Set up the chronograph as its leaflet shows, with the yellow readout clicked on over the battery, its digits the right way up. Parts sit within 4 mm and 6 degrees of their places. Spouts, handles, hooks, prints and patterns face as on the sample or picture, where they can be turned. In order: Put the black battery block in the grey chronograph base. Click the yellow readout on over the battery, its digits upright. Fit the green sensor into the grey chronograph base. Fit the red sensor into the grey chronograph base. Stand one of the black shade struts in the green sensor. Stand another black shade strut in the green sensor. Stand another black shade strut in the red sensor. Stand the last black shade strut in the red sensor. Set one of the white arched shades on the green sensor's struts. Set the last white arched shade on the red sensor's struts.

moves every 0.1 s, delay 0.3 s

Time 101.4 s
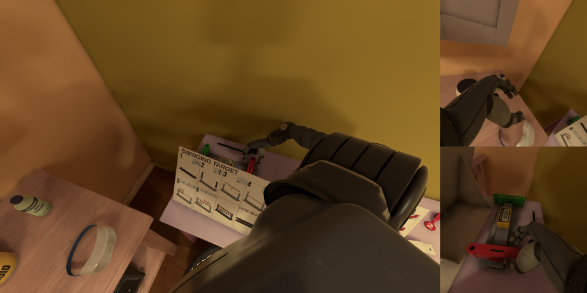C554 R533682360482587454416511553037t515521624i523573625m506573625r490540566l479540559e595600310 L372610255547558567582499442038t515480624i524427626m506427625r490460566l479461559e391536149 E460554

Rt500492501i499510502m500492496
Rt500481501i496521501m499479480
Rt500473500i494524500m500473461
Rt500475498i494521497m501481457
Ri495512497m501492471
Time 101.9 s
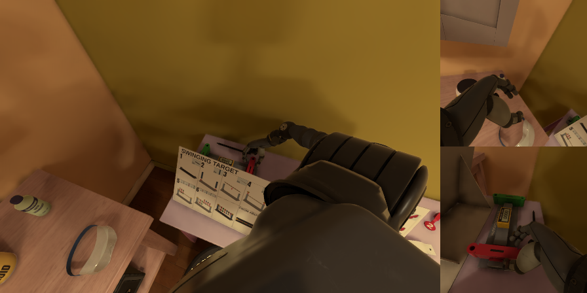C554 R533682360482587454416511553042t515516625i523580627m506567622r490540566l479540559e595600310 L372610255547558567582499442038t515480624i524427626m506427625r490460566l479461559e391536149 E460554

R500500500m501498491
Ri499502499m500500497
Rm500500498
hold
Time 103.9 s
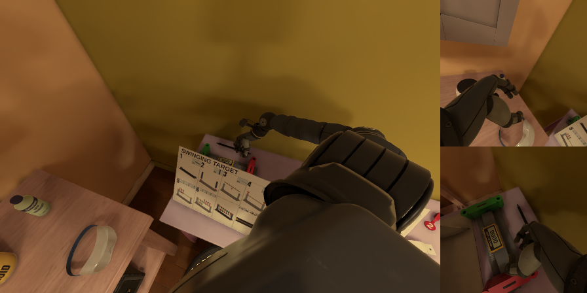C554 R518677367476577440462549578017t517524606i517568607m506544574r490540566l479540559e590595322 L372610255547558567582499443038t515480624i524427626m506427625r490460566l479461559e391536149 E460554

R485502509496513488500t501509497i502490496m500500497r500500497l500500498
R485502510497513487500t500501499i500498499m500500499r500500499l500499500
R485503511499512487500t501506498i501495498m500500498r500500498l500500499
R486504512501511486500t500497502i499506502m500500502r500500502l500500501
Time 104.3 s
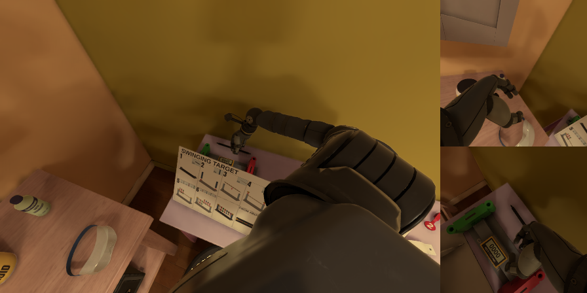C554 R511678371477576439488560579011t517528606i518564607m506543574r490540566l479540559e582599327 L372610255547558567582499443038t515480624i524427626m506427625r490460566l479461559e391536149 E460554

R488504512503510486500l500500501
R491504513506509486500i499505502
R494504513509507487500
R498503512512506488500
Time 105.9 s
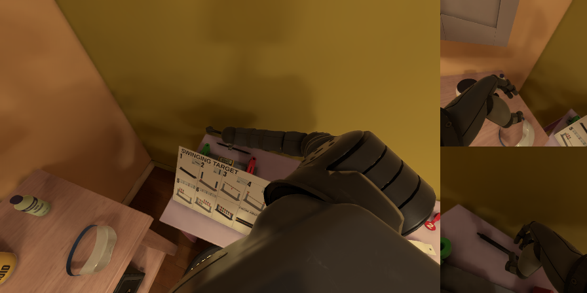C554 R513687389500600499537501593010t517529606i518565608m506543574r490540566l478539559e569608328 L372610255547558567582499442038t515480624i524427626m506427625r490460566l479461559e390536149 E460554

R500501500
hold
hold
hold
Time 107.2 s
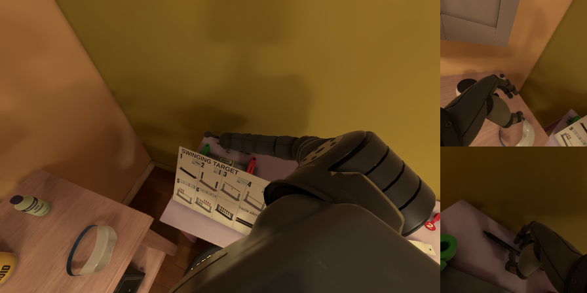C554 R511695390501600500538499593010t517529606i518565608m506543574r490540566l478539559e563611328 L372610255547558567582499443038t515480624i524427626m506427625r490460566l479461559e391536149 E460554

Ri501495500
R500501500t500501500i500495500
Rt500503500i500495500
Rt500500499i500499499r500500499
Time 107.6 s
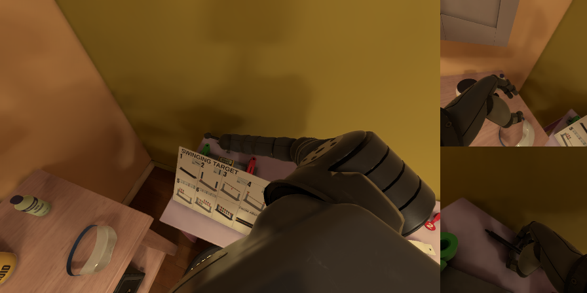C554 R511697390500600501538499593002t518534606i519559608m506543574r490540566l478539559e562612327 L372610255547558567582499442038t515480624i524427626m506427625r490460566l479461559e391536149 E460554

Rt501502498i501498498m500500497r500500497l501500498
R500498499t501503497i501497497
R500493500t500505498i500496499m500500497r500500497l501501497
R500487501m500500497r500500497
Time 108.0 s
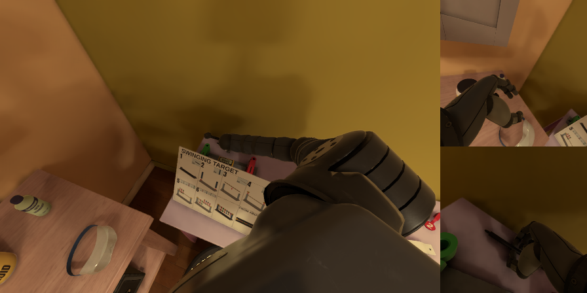C554 R511697390500600501538499593001t517534607i519556608m506543574r490540566l478539559e562612327 L372610255547558567582499442038t515480624i524427626m506427625r490460566l479461559e390536149 E460554

R500485500t500504499m500500497r500500497l501500498
R500490500i501496498m500500497r500500497l500500498
R500495500t501505498i501495498m500500497r500500497l500500498
hold
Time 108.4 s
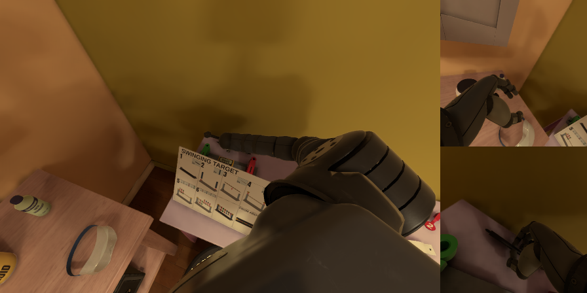C554 R511694390500600501538499593000t517535606i519556607m506543571r490540563l479540556e563611328 L372610255547558567582499442038t515480624i524427626m506427625r490460566l479461559e391536149 E460554

Rm500500497r500501497l500501498
hold
Rm500500497l500501498
hold
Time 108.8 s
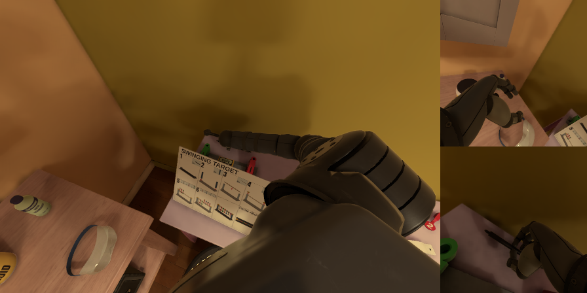C554 R511691390500600501538499593000t517535606i519555608m506544567r490540559l479540554e565610328 L372610255547558567582499442038t515480624i524427626m506427625r490460566l479461559e391536149 E460554

Rm500501498r499501499l500501499
R500498500
R498490498500500502500
R494481495500498505500m500501500r500502499
R487472489501496509500
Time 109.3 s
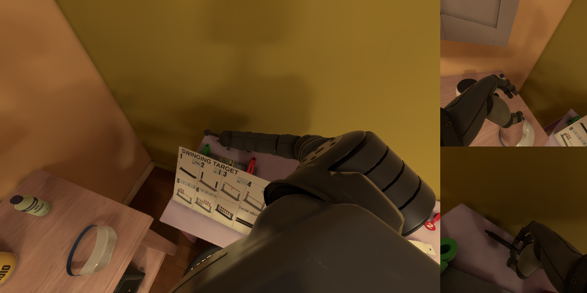C554 R511691390500600500538499593000t517535606i519555608m506544563r490541557l478542551e565610328 L372610255547558567582499442038t515480624i524427626m506427625r490460566l479461559e391536149 E460554

R481467484501495513500e522485501
R476467482500494516500
R475469482499494517500
R476473482498494517500
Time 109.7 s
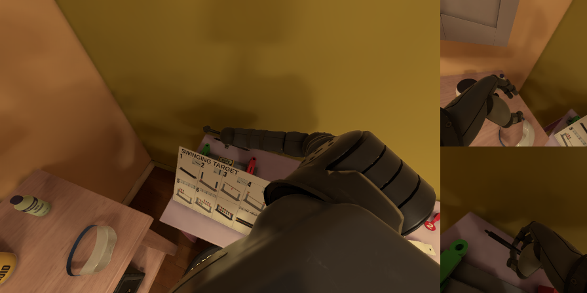C554 R506682387490599501534502594000t517535606i519555608m506545563r490543556l478542551e570607328 L372610255547558567582499442038t515480624i524427626m506427625r490460566l479461559e391536149 E460554

R477476483497493518500
R478479484497493518500
R480481485497494517500
R482483485497494517500
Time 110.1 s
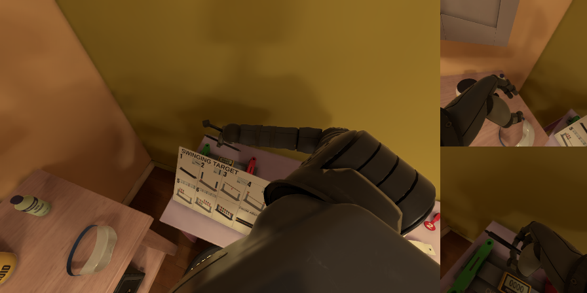C554 R494669378465594498523511597000t517535606i519555608m506545563r490543556l478542551e578602328 L372610255547558567582499442038t515480624i524427626m506427625r490460566l479461559e391536149 E460554

R484485486497493517500
R485487487497492517500
R487489489497492517500e509491500
R488490490497493517500e507492500
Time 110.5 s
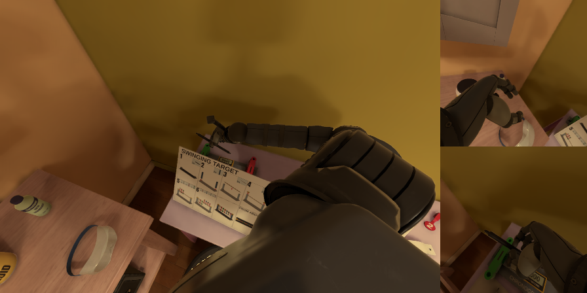C554 R485660371443581489510520598000t517535606i519555608m506545563r490543556l478542551e584598326 L372610255547558567582499442038t515480624i524427626m506427625r490460566l479461559e390536149 E460554

R489492490497493517500
R490493490498492517500
R491494490498491516500
R491494491498491516500
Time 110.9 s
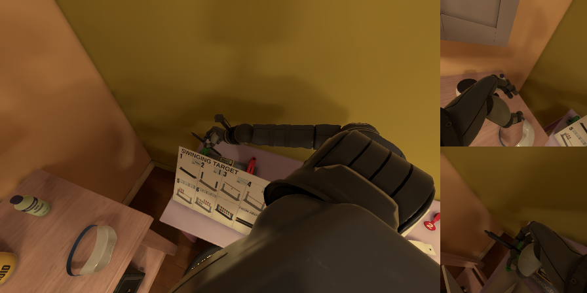C554 R478654366426563478493524597000t517535606i519555608m506545563r490543556l478542551e588595325 L372610255547558567582499442038t515480624i524427626m506427625r490460566l479461559e391536149 E460554

R492495493499491516500
R493497494499490516500
R493497494499490516500
R494498495499490516500
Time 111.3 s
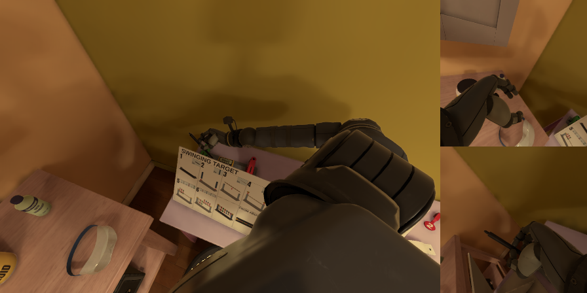C554 R474651361416543466474523594000t517535606i519555608m506545563r490543556l478542551e588592327 L372610255547558567582499443038t515480624i524427626m506427625r490460566l479461559e390536149 E460554

R494500494499490515500
R494501495500489515500
R494502495500489515500
R495504496500490513500
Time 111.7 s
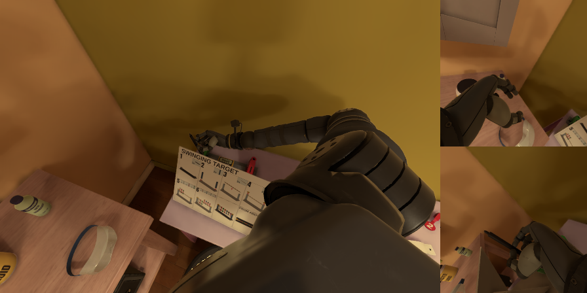C554 R471649358415522453455515588000t517535606i519555608m506545563r490543556l478542551e582590334 L372610255547558567582499443038t515480624i524427626m506427625r490460566l479461559e391536149 E460554

R496506497501491511500
R497506498501494508500
R498505499500496504500
R499504499500498502500
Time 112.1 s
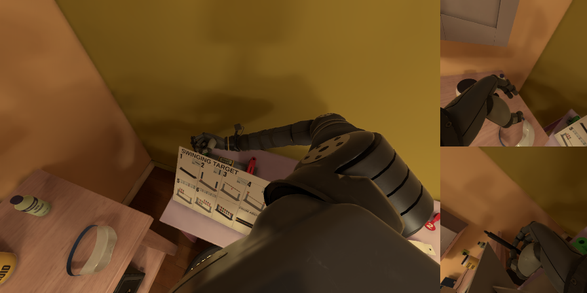C554 R469650356420505440440504580000t517535606i519555608m506545563r490543556l478542551e573596336 L372610255547558567582499443038t515480624i524427626m506427625r490460566l479461559e391536149 E460554

R500503500
Rt501504499i501495497
hold
hold
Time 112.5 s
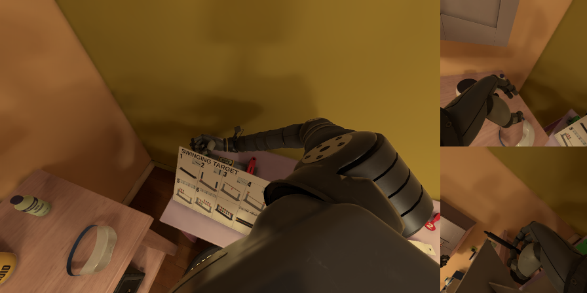C554 R468652355424500435435500576000t517535606i519555608m506545563r490543556l478542551e567601336 L372610255547558567582499443038t515480624i524427626m506427625r490460566l479461559e391536149 E460554

R502503499
R503507498
R502509498
R501509499
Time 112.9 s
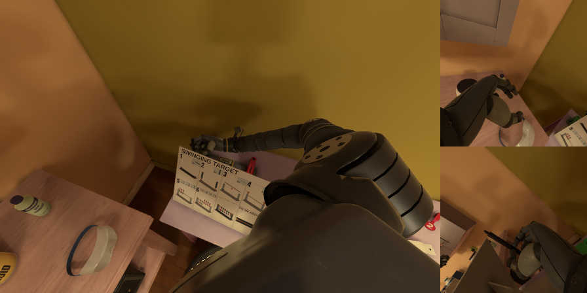C554 R468653355423500436436500577001t518534607i519555608m506545563r490543556l478542551e567601335 L372610255547558567582499442038t515480624i524427626m506427625r490460566l479461559e391536149 E460554

R501507499
R500506499
R500505500
R500505500
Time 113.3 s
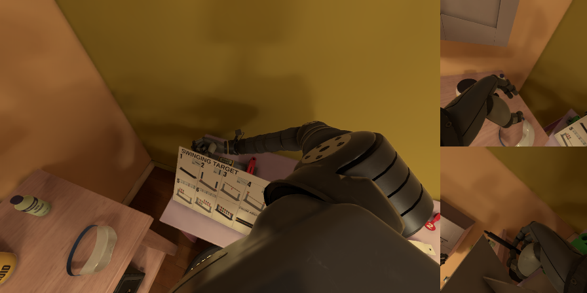C554 R469656355423500436436500577001t518534607i519555608m506545563r490543556l478542551e566603334 L372610255547558567582499442038t515480624i524427626m506427625r490460566l479461559e390536149 E460554

R500504500
R500502500
hold
hold
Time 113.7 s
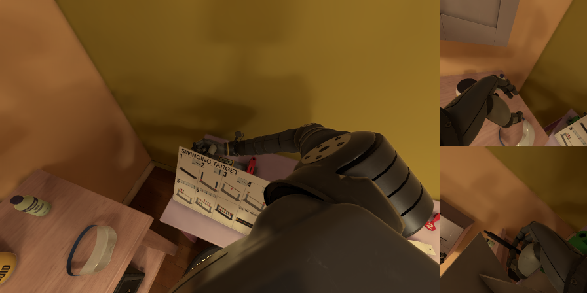C554 R469659355423500436436500577001t518534607i519555608m506545563r490543556l478542551e564605334 L372610255547558567582499442038t515480624i524427626m506427625r490460566l479461559e390536149 E460554

hold
R498503499502500499500t501510495i502491494m500499501r500500501l501499501
R496505498504500499500t501517491i503485490m500499502r500499502
R496507497504500498500t502520488i503482487m500500501r500500501
R497510496504500498500i502482486l500500499
R500515496i504481486m500500499r500501499l500501499
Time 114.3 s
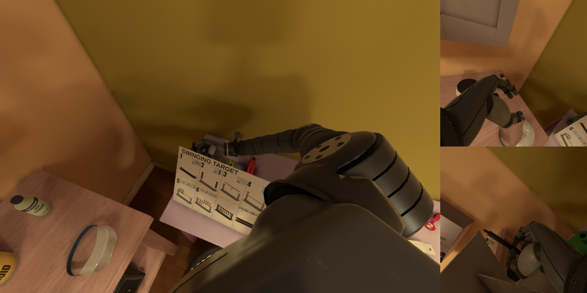C554 R468659355423502436436499577000t519535606i521555607m506545563r490543556l478541552e564605334 L372610255547558567582499442038t515480624i524427626m506427625r490460566l479461559e390536149 E460554

R502520498t500518489m500500499
R502519500500500499500t501519488i504481487
R502519500
R502518499
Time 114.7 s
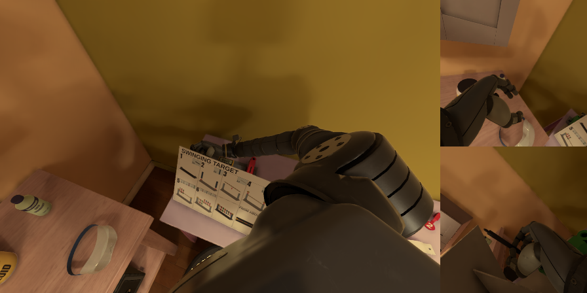C554 R467662354423506436436496576000t520537606i519555608m506545564r490543557l478542551e562606334 L372610255547557567582499442038t515480624i524427626m506427625r490460566l479461559e390536150 E460554

R502515499
R503511502498500499500
R503507504496500499500
R503505506495500500500
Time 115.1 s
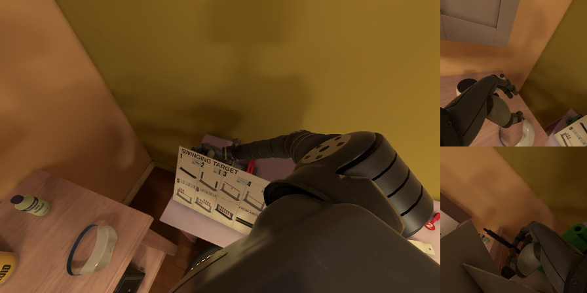C554 R467667354423506436436495576000t520537606i519555608m506545563r490543556l478542551e558610332 L372610255547557567582499442038t515480624i524427626m506427625r490460566l479461559e390536150 E460554

R503504506495500501500
R502504503496500500500
hold
hold
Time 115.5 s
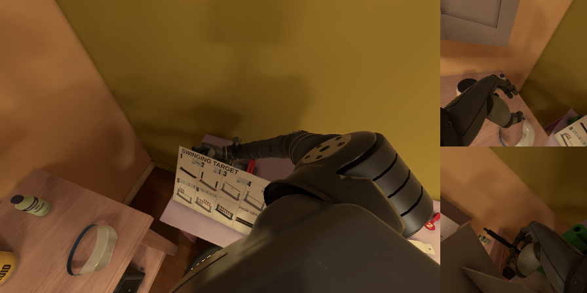C554 R468667356424501436436498576000t520537606i519555608m506545563r490543556l478542551e556610332 L372610255547558567582499443038t515480624i524427626m506427625r490460566l479461559e390536150 E460554

hold
hold
R501502500
R501501499t500515491i503485490
R501501500t500505497i501494497
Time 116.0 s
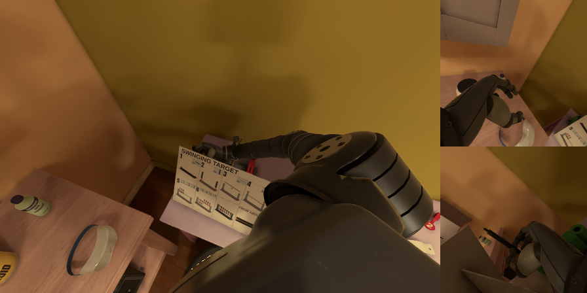C554 R468666356424501436436499576000t520537606i519555608m506545563r490543556l478542551e556610332 L372610255547557567582499442038t515480624i524427626m506427625r490460566l479461559e390536150 E460554

Rt501499500i500501500
R500501500500500500500t501498500i500502500
Rt501497501i500503500
Rt500496501i499504500
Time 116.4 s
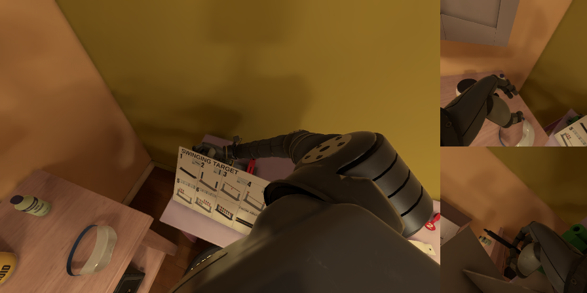C554 R468666355424501436436500576000t519536606i519555608m506545563r490543556l478542551e557610332 L372610255547558567582499442038t515480624i524427626m506427625r490460566l479461559e391536149 E460554

Rt498493499i498510499m500499505r500498504l501498502
Rt498495499i499508499m500498507r500499504l501497503
Rt498498500i500504500m500498507r500498506l500498505
Rm500500506r500500504
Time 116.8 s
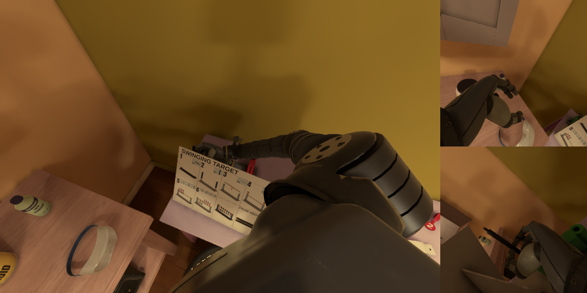C554 R468667355424501436436500576005t520532607i518560608m506545563r490543557l478542551e557610332 L372610255547558567582499442038t515480624i524427626m506427625r490460566l479461559e391536149 E460554

Rl500500502
Rt499500500m500501503r500500502l500500502
hold
Rr500500502l500500502
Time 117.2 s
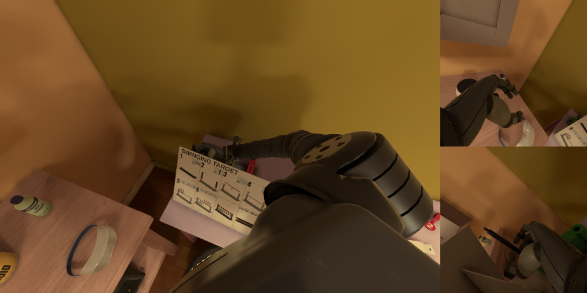C554 R468666355424501436436500576011t518528607i518566608m506543572r490541563l478539556e557610332 L372610255547558567582499442038t515480624i524427626m506427625r490460566l479461559e391536149 E460554

Rr500499501
Rr500499501l501500502
R501500500500501500500r500499501
R505497502500503498500
R509492504500506497500
R513487505501509495500
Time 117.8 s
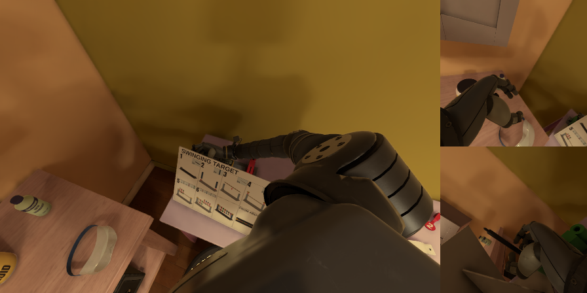C554 R468666355423501436436500577011t517528607i518565608m506544574r490540566l479539559e557610332 L372610255547558567582499442038t515480624i524427626m506427625r490460566l479461559e391536149 E460554

R515483504501512492500
R518479503501514491500
R519476502501515490500
R521470501501514489500
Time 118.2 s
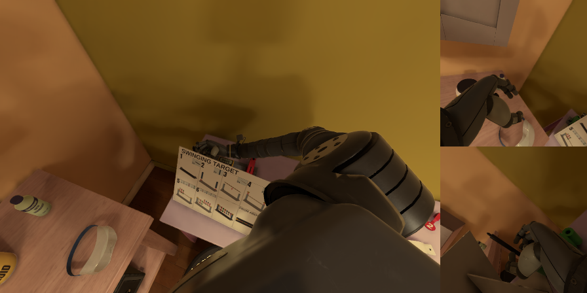C554 R472662357417506445445503583011t517528607i518565608m506544574r490540566l479539560e566606332 L372610255547558567582499442038t515480624i524427626m506427625r490460566l479461559e391536149 E460554

R523464501502513489500
R523458501503509490500
R522454501504504492500
R517451502505498495500
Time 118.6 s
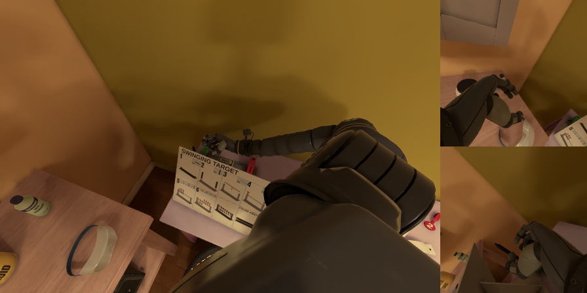C554 R481651359409522464465508593011t517528607i518565608m506544574r490540566l479539560e586593328 L372610255547558567582499442038t515480624i524427626m506427625r490460566l479461559e390536149 E460554

R512451503506493497500
R505453505507488500500 L499500500
R500458505506485503500
R498466505505485504500 L500500500
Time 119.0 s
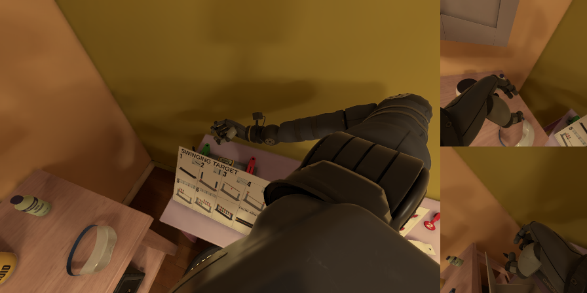C554 R489631360411534469469506595011t517528607i518565608m506544574r490540566l479539560e599573327 L372610255547558567582499442038t515480624i524427626m506427625r490460566l479461559e390536150 E460554

R497474504505487504500
R497483503503491503500
R496491502502494502500
R497496501
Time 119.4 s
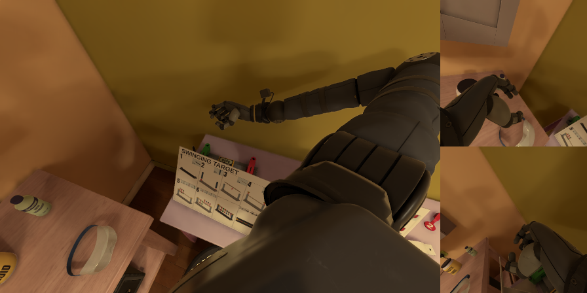C554 R490614362418535454450496586011t517528607i518565608m506544574r490540566l479539560e597554332 L372610255547558567582499442038t515480624i524427626m506427625r490460566l479461559e391536149 E460554

R499499500500499501500
hold
hold
hold
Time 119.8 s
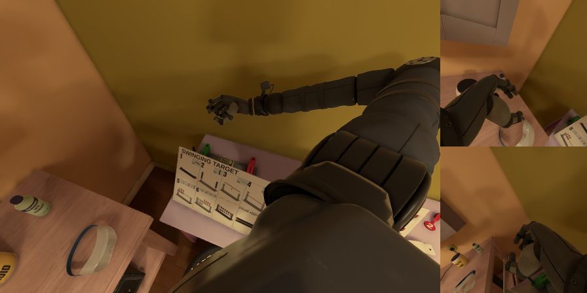C554 R489611362421535449444492582011t517528607i518565608m506544574r490540566l479539560e597556332 L372610255547558567582499442038t515480624i524427626m506427625r490460566l479461559e391536149 E460554

B500500495
B500500484
B500500472
R502500501 L501500502 B500500461
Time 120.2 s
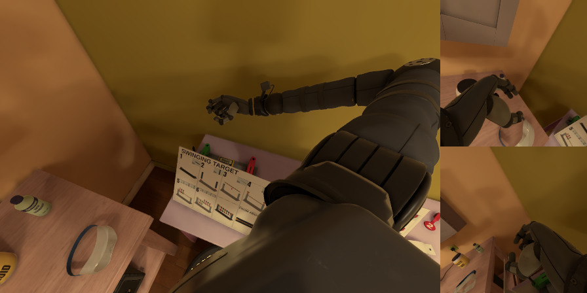C554 R489611362421534449443492582011t517528607i518565608m506544574r490540566l479539560e597557332 L372610255547558567582499442038t515480624i524427626m506427625r490460566l479461559e391536149 E460554

B500500451
B500500443
B500500436
R501500499 B500500431
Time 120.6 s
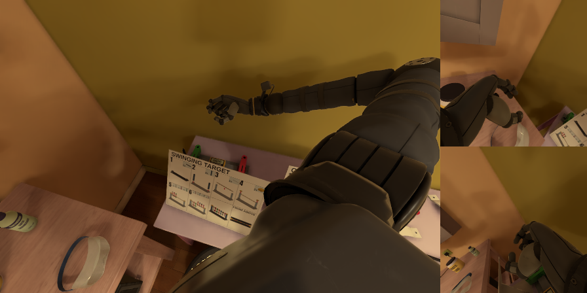C554 R489611362421534449444492582011t517528607i518565608m506544574r490540566l479539560e595556334 L372610255547557567582499443038t515480624i524427626m506427625r490460566l479461559e392536147 E460554

B500500426
L500499501 B500500424
B500500423
R500500500500501500500 L501500500 B500500424
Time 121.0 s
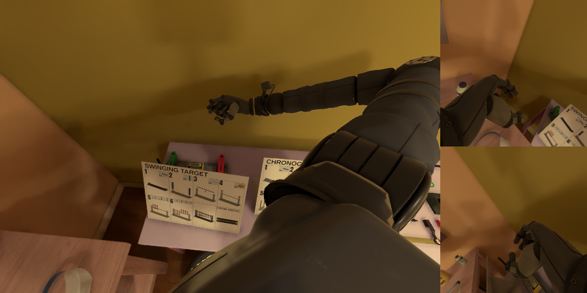C554 R489611362421534449444492582011t517528607i518565608m506544574r490540566l479539560e594556335 L372610255547558567582499442038t515480624i524427626m506427625r490460566l479461559e393536146 E460554

B500500427
B500500431
B500500437
B500500445
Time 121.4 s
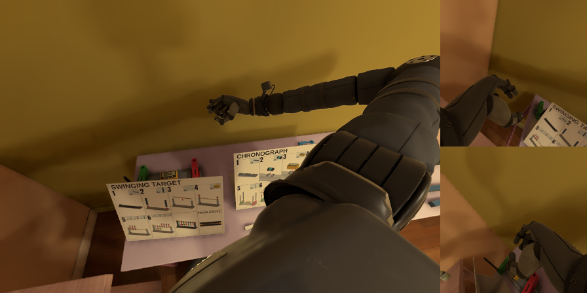C554 R489611362421534450444492583011t517528607i518565608m506544574r490540566l479539560e594555335 L373610255547558567582499442038t515480624i524427626m506427625r490460566l479461559e393536146 E460554

L499500499 B500500454
B500500463
B500500474
R499500500500499500500 B500500486
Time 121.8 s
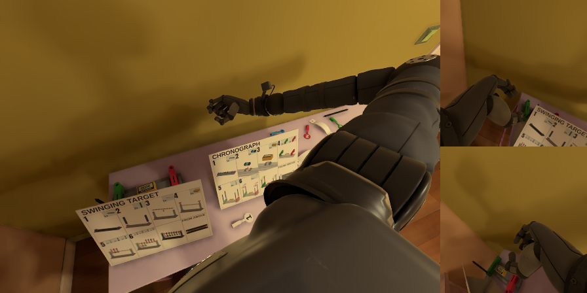C554 R489611362421534450444492583011t517528607i518565608m506544574r490540566l479539560e595555334 L373610255547558567582499442038t515480624i524427626m506427625r490460566l479461559e392536147 E460554

R498500500 L499500498
hold
hold
hold
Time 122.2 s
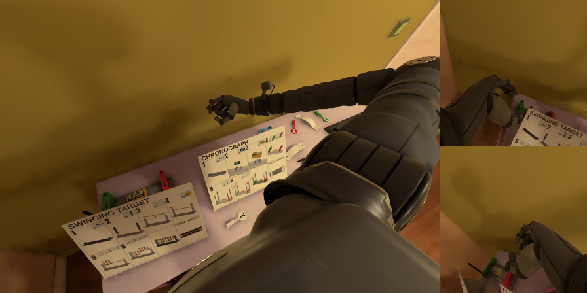C554 R489611362421534449444492582011t517528607i518565608m506544574r490540566l479539560e597556332 L372610255547558567582499442038t515480624i524427626m506427625r490460566l479461559e390536149 E460554

hold
R506503504500499496500
R514508509501499492500
R522513516502499489500
R529518521504498486500
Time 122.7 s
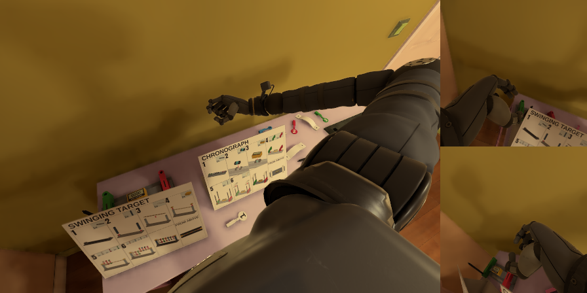C554 R489611362421534449444492582011t517528607i518565608m506544574r490540566l479539560e597557332 L372610255547558567582499443038t515480624i524427626m506427625r490460566l479461559e390536149 E460554

R534521524505497484500
R536523526506497484500
R536524526507498485500
R536524525507498486500
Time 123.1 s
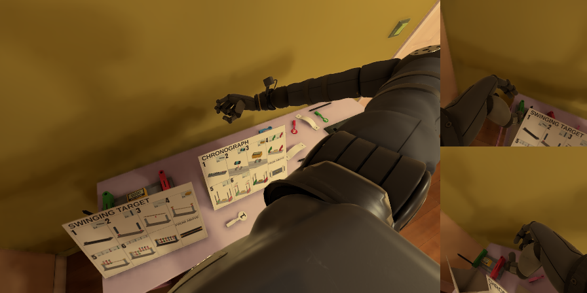C554 R498617369429548449441499581011t517528607i518565608m506544574r490540566l479539560e596550333 L372610255547558567582499442038t515480624i524427626m506427625r490460566l479461559e391536149 E460554

R536524524508498487500
R536525523508499488500
R537525521508499489500
R539526520508499489500
